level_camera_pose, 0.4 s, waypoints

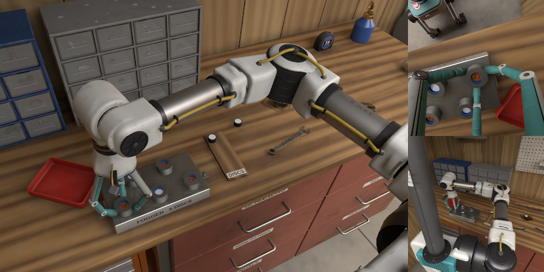R -154 676 428, 0 100 0, -95 0 32, 34, tips 0 -24 198, 23 12 200, -17 12 199. Camera 725, 3 72 69, 100 -4 0
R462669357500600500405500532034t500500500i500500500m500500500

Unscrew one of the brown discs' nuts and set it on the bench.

R461669356500600500424500435019t500517495i478480491m519492494
